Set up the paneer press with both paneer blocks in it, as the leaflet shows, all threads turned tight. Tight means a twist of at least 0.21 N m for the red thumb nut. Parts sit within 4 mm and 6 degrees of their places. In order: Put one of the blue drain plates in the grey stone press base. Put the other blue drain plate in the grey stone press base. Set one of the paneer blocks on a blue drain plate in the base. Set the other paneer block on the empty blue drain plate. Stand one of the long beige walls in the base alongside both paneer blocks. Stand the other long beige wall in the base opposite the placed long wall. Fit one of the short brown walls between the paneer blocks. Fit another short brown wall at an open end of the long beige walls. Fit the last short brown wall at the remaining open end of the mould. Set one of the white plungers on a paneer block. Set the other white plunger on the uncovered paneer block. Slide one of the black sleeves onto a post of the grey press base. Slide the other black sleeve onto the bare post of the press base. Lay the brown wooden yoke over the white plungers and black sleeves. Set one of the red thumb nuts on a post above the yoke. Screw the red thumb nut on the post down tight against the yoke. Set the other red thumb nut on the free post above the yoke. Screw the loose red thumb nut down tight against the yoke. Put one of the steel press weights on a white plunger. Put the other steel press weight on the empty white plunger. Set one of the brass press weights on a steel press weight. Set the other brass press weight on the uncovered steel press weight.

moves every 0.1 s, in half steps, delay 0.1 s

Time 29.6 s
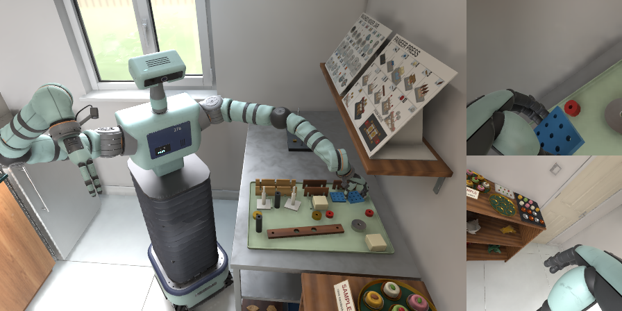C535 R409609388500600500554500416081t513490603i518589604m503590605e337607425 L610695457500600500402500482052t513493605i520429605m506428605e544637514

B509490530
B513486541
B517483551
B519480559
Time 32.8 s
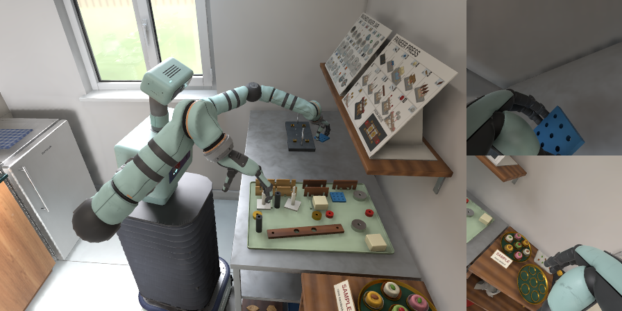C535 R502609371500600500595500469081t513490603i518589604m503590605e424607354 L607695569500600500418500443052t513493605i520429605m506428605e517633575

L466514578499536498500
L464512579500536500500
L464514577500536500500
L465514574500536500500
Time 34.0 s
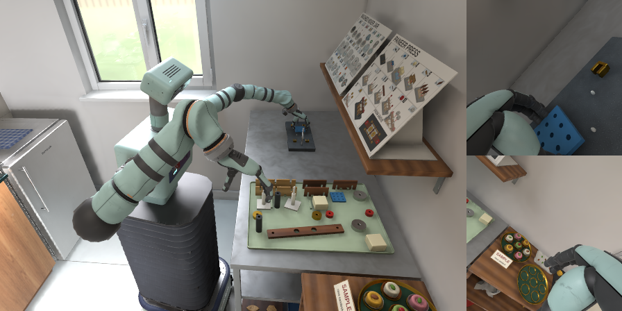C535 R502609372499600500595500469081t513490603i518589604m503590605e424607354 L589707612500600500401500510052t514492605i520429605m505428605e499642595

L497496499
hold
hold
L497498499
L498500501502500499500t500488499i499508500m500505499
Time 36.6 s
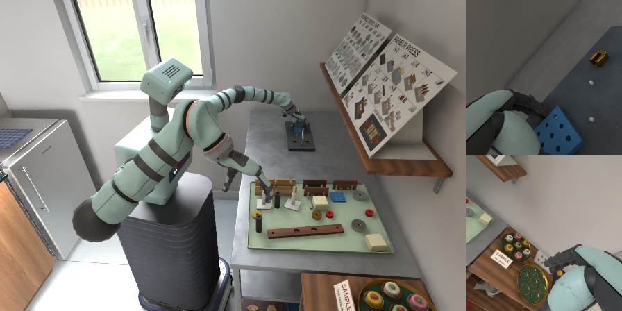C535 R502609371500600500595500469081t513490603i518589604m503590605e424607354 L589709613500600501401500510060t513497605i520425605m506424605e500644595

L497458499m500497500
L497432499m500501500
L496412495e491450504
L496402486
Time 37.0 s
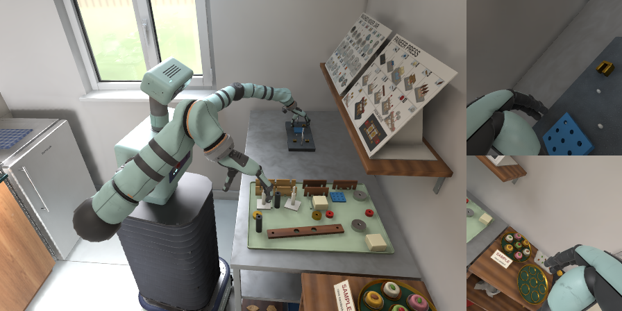C535 R502609372499600500595500469081t513490603i518589604m503590605e424607354 L589701613500600501401500510071t513502604i520420605m505418605e498639596

L499402472
L503418446
L506436423
L507462410
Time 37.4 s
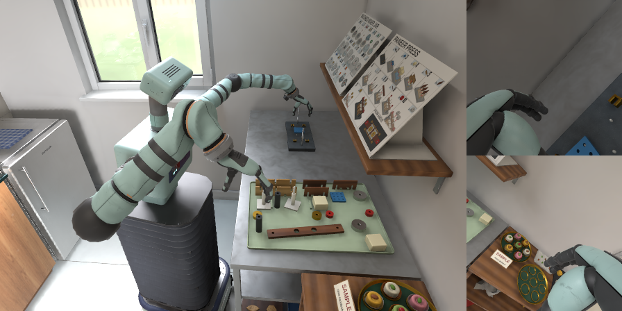C535 R502609372500600500595500469081t513490603i518589604m503590605e424607354 L590681606500600501401500510070t513502604i520420605m505419605e495628597

L508484403
L508498398
L507504396498498501500
L507506396
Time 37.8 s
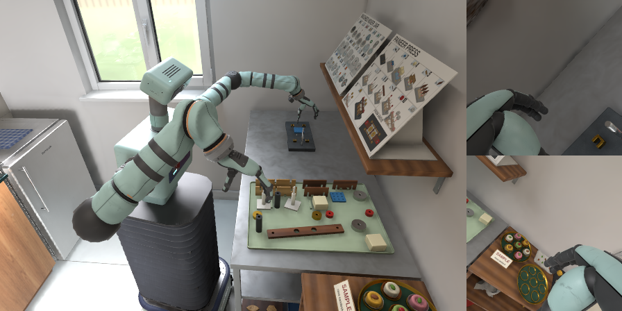C535 R502609371499600500595500469081t513490603i518589604m503590605e424607354 L592677585500600502401500510070t513502604i520420605m505419605e496626596

L506506399
L506508399
L507508396
L507506396e541506465
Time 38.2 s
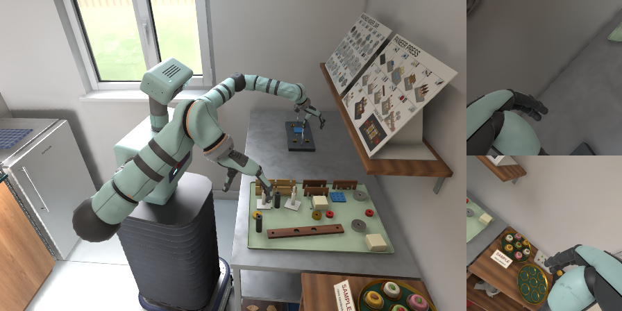C535 R502609371499600500595500469081t513490603i518589604m503590605e424607354 L594679562500600501400500509070t513502604i520420605m505419605e502627591

L508506398e544502457
L508506398499498498500
L506508399
L508506398
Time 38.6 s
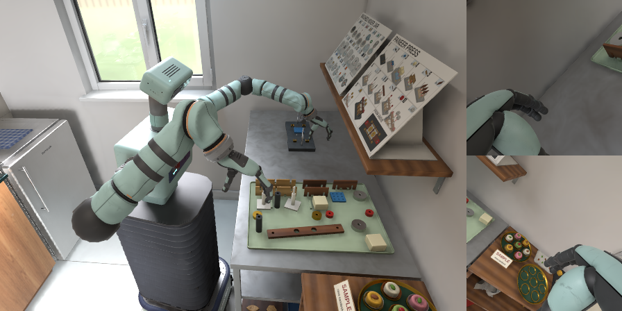C535 R502609371499600500595501469081t513490603i518589604m503590605e424607354 L596681539500600501400500508070t513502604i520420605m505419605e511629582

L509506400
L506506399
L506506399
L507506401
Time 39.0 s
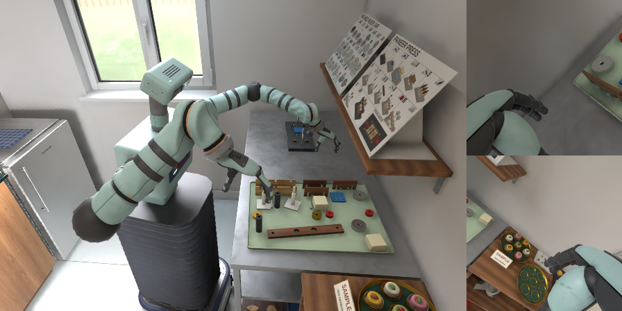C535 R502609371499600500595500469081t513490603i518589604m503590605e424607354 L599683516500600501400500508070t513502604i520420605m505419605e521631569

L507506401498498501500
L506510399
L507516401499500498500e521514408
L506532408
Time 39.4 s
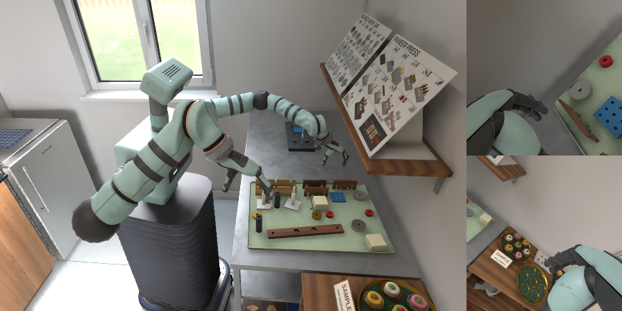C535 R502609371500600500595500469081t513490603i518589604m503590605e424607354 L601686493499600500400499507070t513502604i520420605m505419605e528635551

L506546419
L505564441
L502576464
L500570485
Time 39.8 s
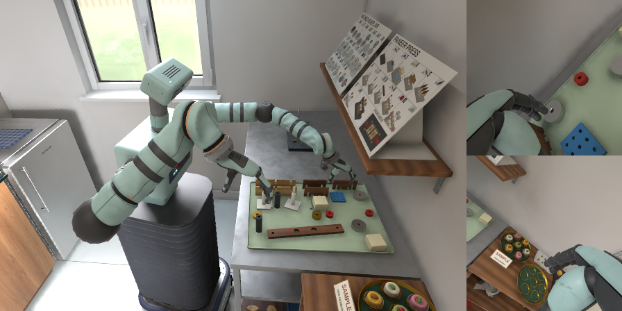C535 R502609371500600500595500469081t513490603i518589604m503590605e424607354 L603697475500600501400500507070t513502604i520420605m505419605e530641532

L497552499
L497526503
hold
L498498505
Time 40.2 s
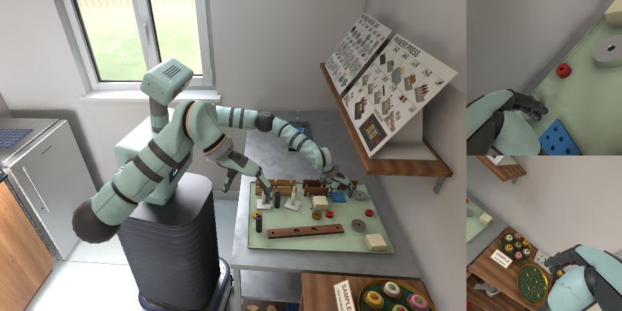C535 R502609371500600500595500469081t513490603i518589604m503590605e424607354 L603709473500600500400500508070t513502604i520420605m505419605e529648528

hold
hold
hold
hold
L498498505
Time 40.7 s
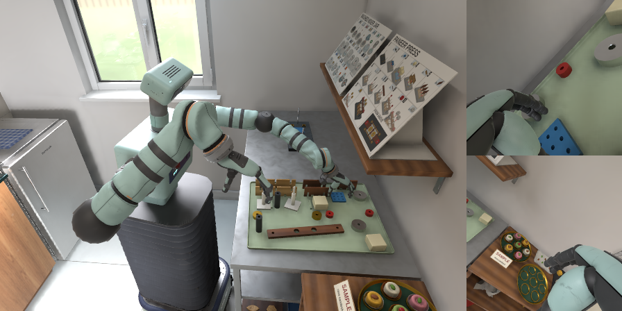C535 R502609371500600500595500469081t513490603i518589604m503590605e424607354 L603709473500600500400500508070t513502604i520420605m505419605e529649528

hold
L497496503
hold
hold
L497510503
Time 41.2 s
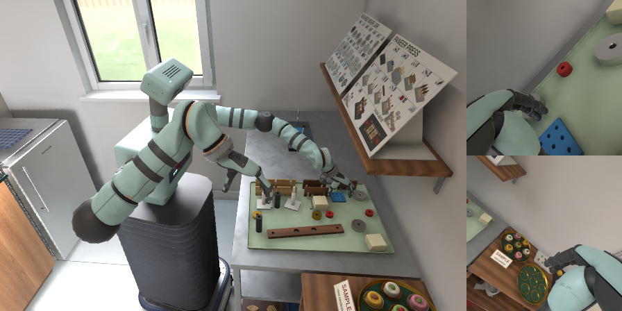C535 R502609371500600500595500469081t513490603i518589604m503590605e424607354 L603709473500600500400500507070t513502604i520420605m505419605e529649528

L497522503
L496518502
L496508502
L496502502500498500500
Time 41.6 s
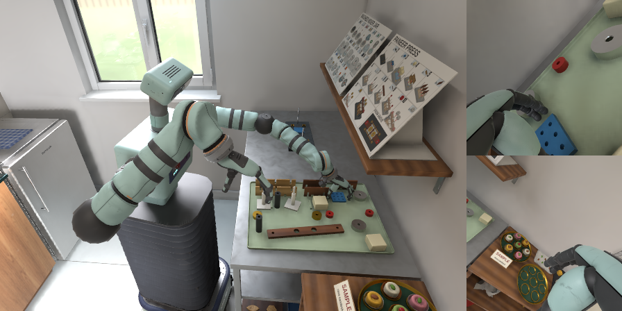C535 R502609371500600500595500469081t513490603i518589604m503590605e424607354 L603713473500600500400500507070t513502604i520420605m505419605e529651528

hold
hold
hold
L499500503t500494500i500505500m500505500
L499502503t500489500i500511500m500511500
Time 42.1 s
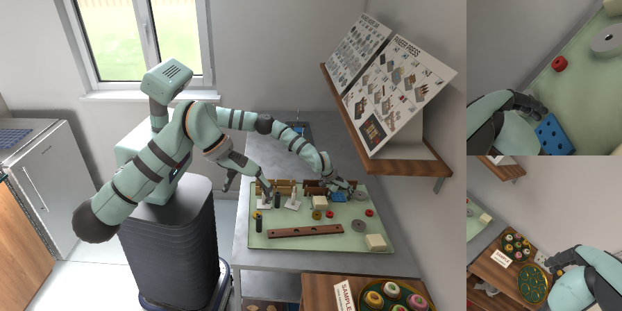C535 R502609371500600500595500469081t513490603i518589604m503590605e424607354 L603713473500600500400500507070t513502604i520420605m505419605e529651527

Lt500488500i500511500m500512500
Lt500497500i499500500m500503500
Lt500494500i499501500m500503500
Lt501489500i499505500m500504500
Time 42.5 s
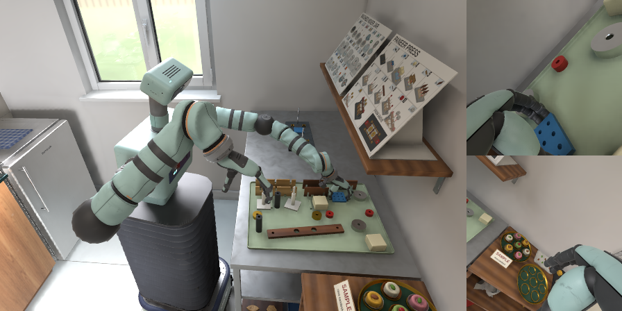C535 R502609371500600500595500469081t513490603i518589604m503590605e424607354 L603714473500600500400500507055t513494605i520427606m505426605e528651527

hold
L496496502t501489499i500508499m500507499
L496482502
L497460503t500489499i500508500m500507499e502476506
L497432508t500488499m500505499e505460515
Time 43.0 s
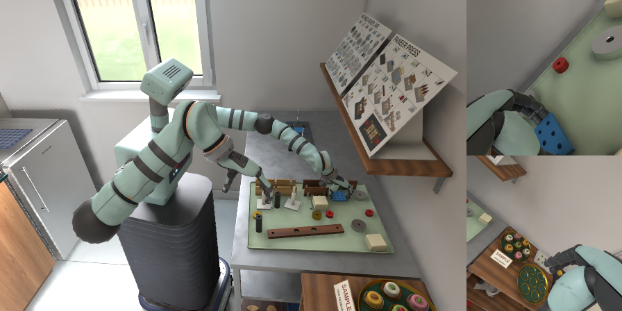C535 R502609371499600500595501469081t513490603i518589604m503590605e424607354 L603711473500600500400500507052t513492605i520429605m505428605e529651527

L494410516t500487499e505452526
L493406534e501452543
L491412554e499454557
L488430573e494460570
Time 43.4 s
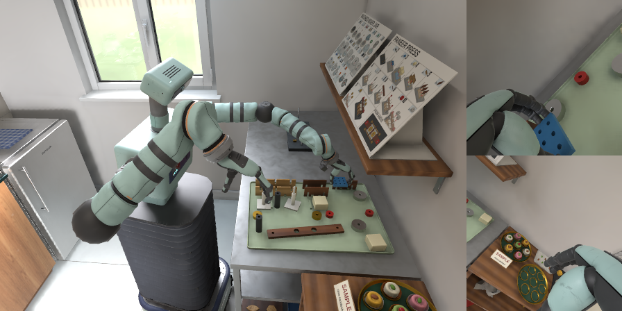C535 R502609371500600500595500469081t513490603i518589604m503590605e424607354 L602693478501600500400501507052t512492605i520429605m505428605e530640535

L488446588500502500500
L486464598
L486478602
L485482605
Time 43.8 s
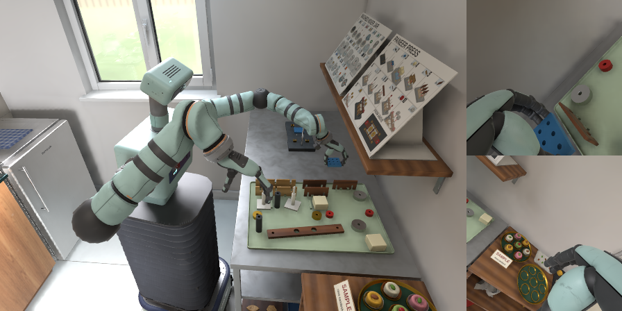C535 R502609371500600500595500469081t513490603i518589604m503590605e424607354 L600683498501600500400501508052t512492605i520429605m505428605e527633553

L484482603
L484484603501502502500
L486482602
L486482602
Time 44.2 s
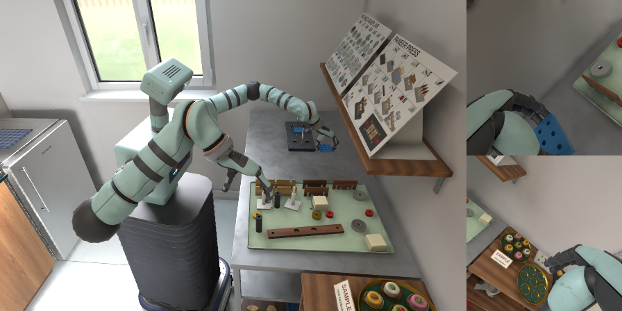C535 R502609371500600500595500469081t513490603i518589604m503590605e424607354 L597680521501600500400501508052t512492605i520429605m505428605e519630572

L486484602t502488499
L485482600
L483482601500502500500
L485482600
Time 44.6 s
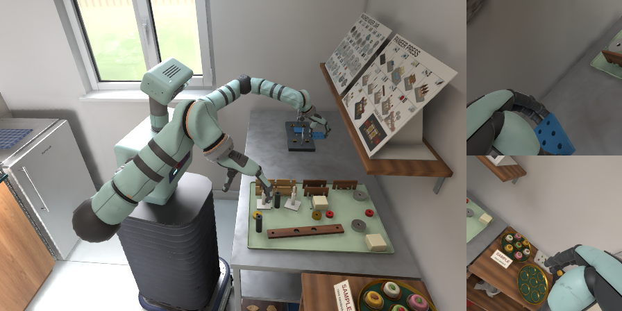C535 R502609371500600500595500469081t513490603i518589604m503590605e424607354 L594676543500600500400500509052t513492605i520428605m505428605e509627585

L485482600
L485482600
L485484600501500502500
L485490600
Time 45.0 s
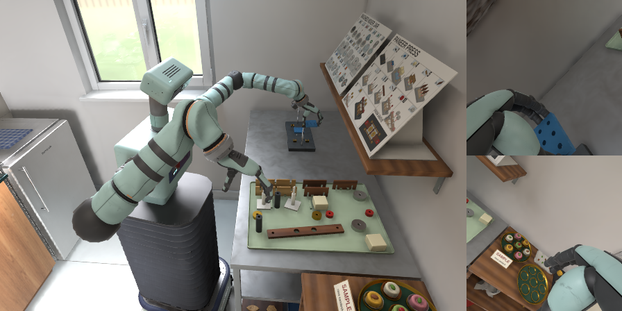C535 R502609371500600500595500469081t513490603i518589604m503590605e424607354 L591673566501600500400501510052t513492605i520428605m505428605e499625593

L484500599
L485524591
L488550577502502499500
L492572552e503514501
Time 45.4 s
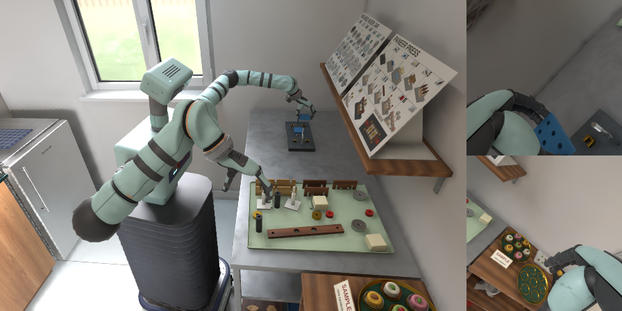C535 R502609371500600500595500469081t513490603i518589604m503590605e424607354 L588677587500600500400500510052t513492605i520428605m505428605e492624598

L493590529
L497594512
L497588503500500500500
L497570499
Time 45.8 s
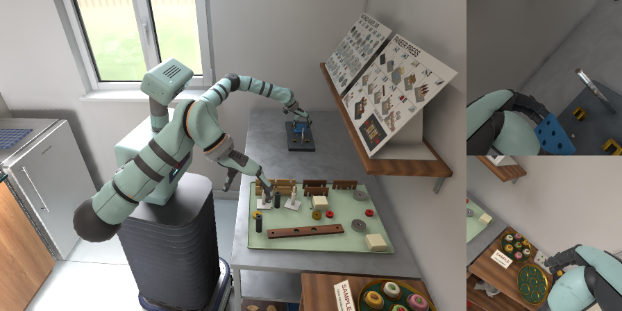C535 R502609371500600500595500469081t513490603i518589604m503590605e425607354 L587697593500600500401500511052t513492605i520428605m505428605e494629598

L497548499
L497522499
hold
hold
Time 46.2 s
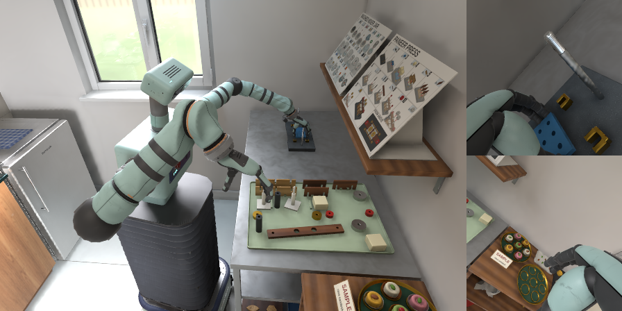C535 R502609372500600500595500469081t513490603i518589604m503590605e424607354 L587707593500600500401500511052t513492605i520428605m505428605e496634597

L497496499
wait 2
L497496497
L498494494
Lt500488499m500505500
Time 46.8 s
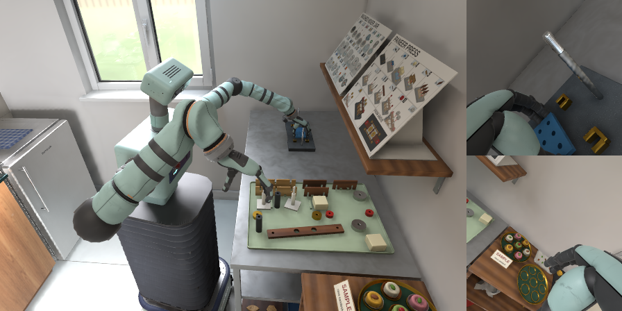C535 R502609371499600500595500469081t513490603i518589604m503590605e424607354 L587707593500600500401500511052t513492605i520428605m505428605e496634597

L497496499
hold
hold
L498496501500498500500
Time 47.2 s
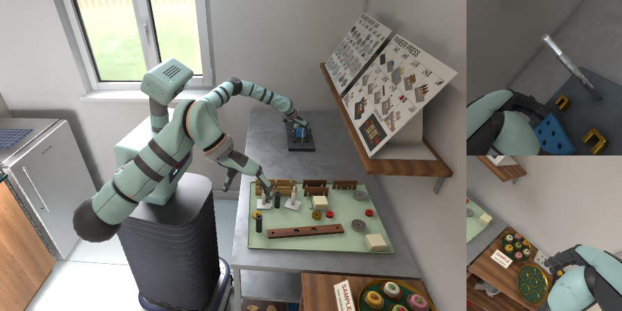C535 R502609371500600500595500469081t513490603i518589604m503590605e424607354 L587707593500600500401500511052t513492605i520428605m506428605e496634597

L497498503502498499500
hold
L497500499
L497504499
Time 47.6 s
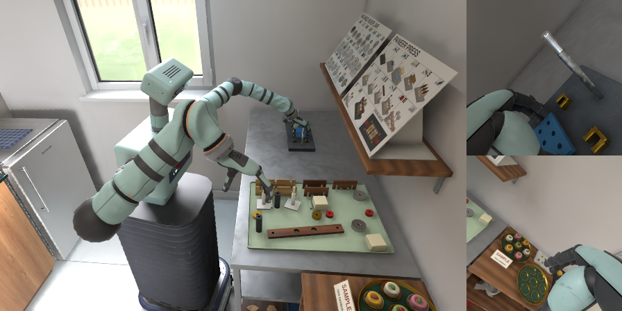C535 R502609371500600500595500469081t513490603i518589604m503590605e424607354 L587707593500600501400500510052t513492605i520428605m506428605e496634597

L497506499
L497504499
hold
hold
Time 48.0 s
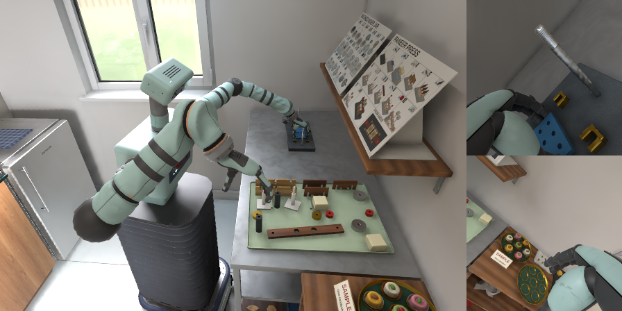C535 R502609371499600500595500469081t513490603i518589604m503590605e424607354 L587709593500600501400500510052t513492605i520428605m506428605e497635597

hold
L497498499t500494500i500504500m500503500
Lt499500500i500501500m500501500
Lt500501500i500499500m500499500
Lt500501500i500498500m500498500
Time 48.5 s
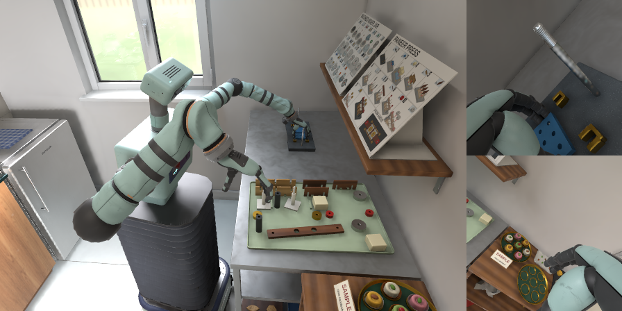C535 R502609371500600500595500469081t513490603i518589604m503590605e424607354 L587709593500600501400500510053t513493605i521428606m506428605e497635597

Lt500501500i500497500m500497500
Lt500502500i500497500m500496500
Lt500507500i500494500m500491500
L498494501m500491500
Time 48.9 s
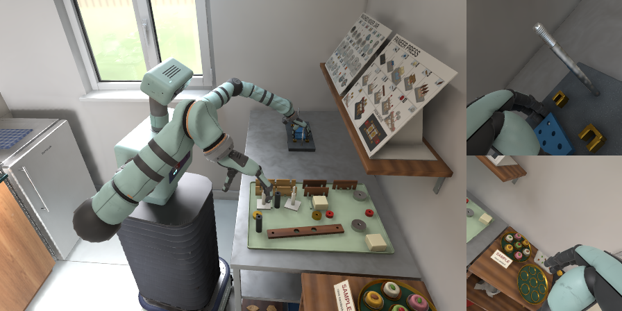C535 R502609371500600500595500469081t513490603i518589604m503590605e424607354 L587709593500600501400500510058t512496605i521425606m506425605e497635597

L497476499m500492500
L498454496m500499500
L497430484m500502500
L497416462m500503500
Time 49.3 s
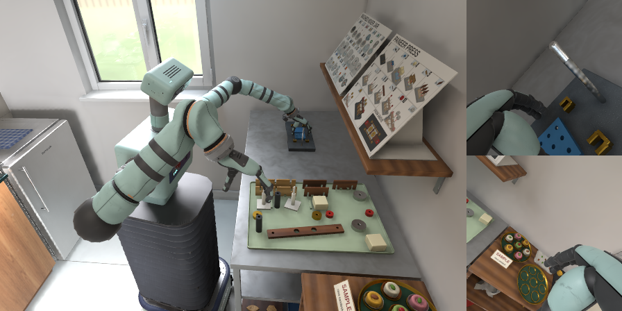C535 R502609372499600500595500469081t513490603i518589604m503590605e424607354 L587703592500600501400500510070t512502605i521421606m506417605e496633597

L493428433500498500500
L493450409
L495476398500498500500
L494494391e525496483
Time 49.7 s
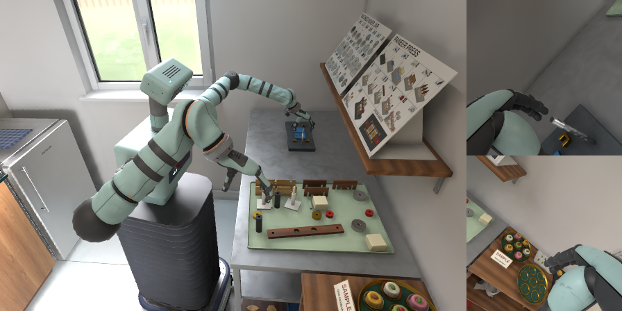C535 R502609371500600500595500469081t513490603i518589604m503590605e424607354 L586689576501600501400500509069t512502605i521421606m506419605e494627597

L493500389498498501500
L492502392
L492504392
L492502392497498499500
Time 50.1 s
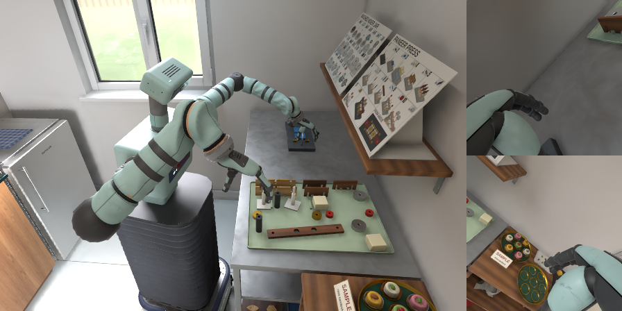C535 R502609371499600500595501469081t513490603i518589604m503590605e424607354 L585690552500600501400500507069t512502605i521421606m506419605e500627593

L492504392
L492504390
L494502391500498500500
L492504392e553512436
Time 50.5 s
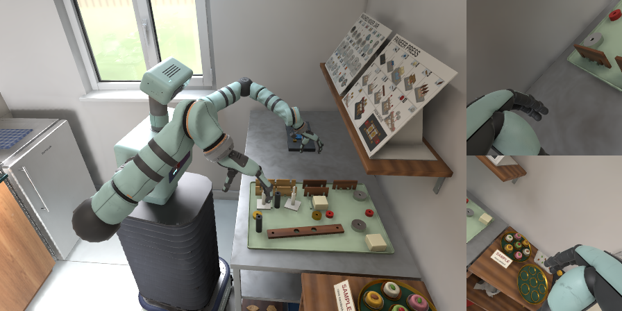C535 R502609371499600500595500469081t513490603i518589604m503590605e424607354 L584692524501600501400500506069t512502605i521421606m506419605e513632581

L492504392e550512430
L492502392498498501500e545514428
L493502394e542512421
L493504394
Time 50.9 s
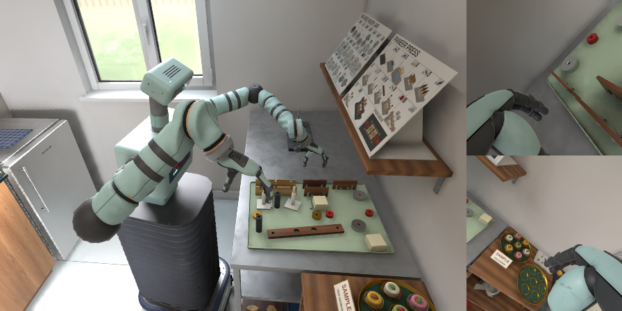C535 R502609371499600500595500469081t513490603i518589604m503590605e424607354 L583693500500600500400500505069t512502605i521421606m506419605e523634565

L493504394
L493506394499498498500
L492514397
L493522405
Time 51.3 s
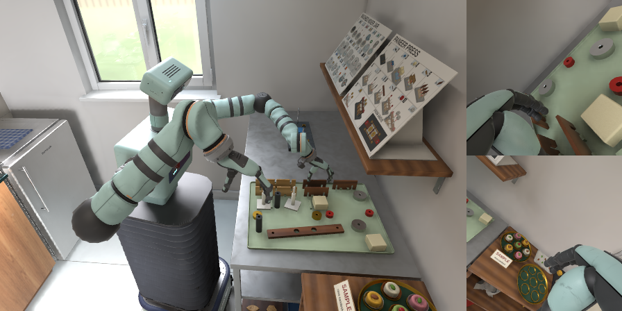C535 R502609371500600500595500469081t513490603i518589604m503590605e424607354 L582695479500600500400500504069t512502605i521421606m506419605e528636550

L495532434
L496536467
L498522490
hold
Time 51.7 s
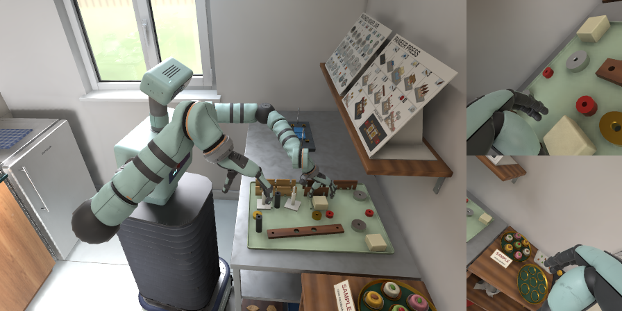C535 R502609371500600500595500469081t513490603i518589604m503590605e424607354 L581703466500600500400500504069t512502605i521421606m506419605e530642535

L497498503
hold
hold
hold
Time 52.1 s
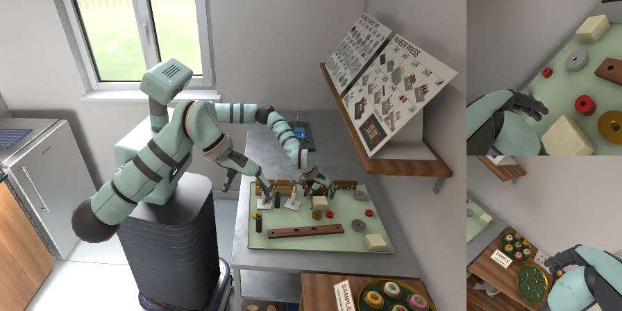C535 R502609371500600500595500469081t513490603i518589604m503590605e424607354 L581703466501600500400501504069t512502605i521421606m506419605e530643535

L500498504
hold
L498496505
hold
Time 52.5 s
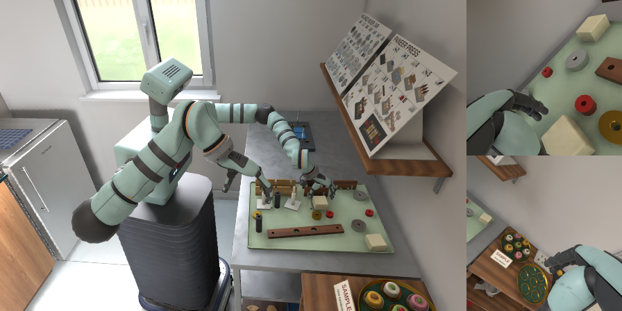C535 R502609371500600500595500469081t513490603i518589604m503590605e424607354 L581703466500600500400500504069t512502605i521421606m506419605e530643535

hold
hold
L498508501500498500500
L498518501
L499520503
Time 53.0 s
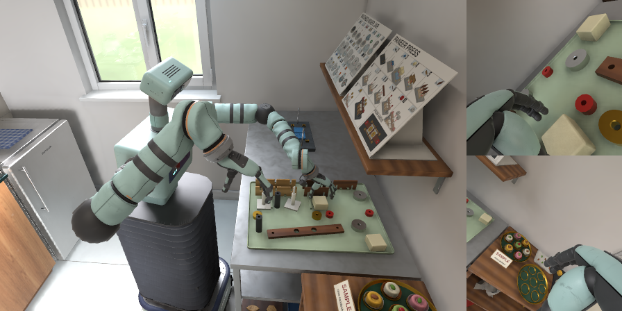C535 R502609371500600500595500469081t513490603i518589604m503590605e424607354 L581704466500600500400500503069t512502605i521421606m506419605e529643535

L499518503e500508491
L499514503
L499510503
hold
